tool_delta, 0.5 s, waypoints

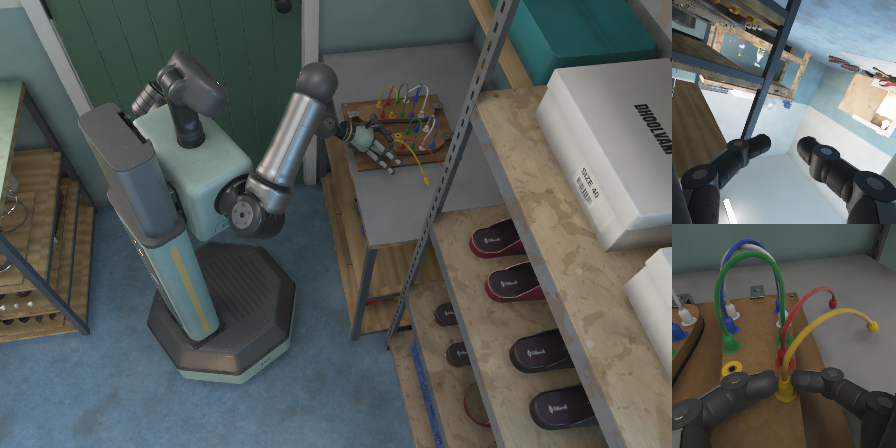R 232 1251 1104, 92 38 7, 9 -1 -100, 9, tips 0 -14 129, 23 98 132, 0 13 130, -23 98 133. L -614 1683 1032, -70 6 -71, 69 30 -66, 21, tips 0 20 145, 23 -101 130, 0 -19 147, -23 -102 129. Base. Camera 2089, 4 84 54, 100 -4 0

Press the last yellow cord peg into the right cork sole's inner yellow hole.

R561511446501436512512t500494500i500504497m500506500r500504496 L500500500500500500499t500500500i500498499m500501500r500500500 B500500500
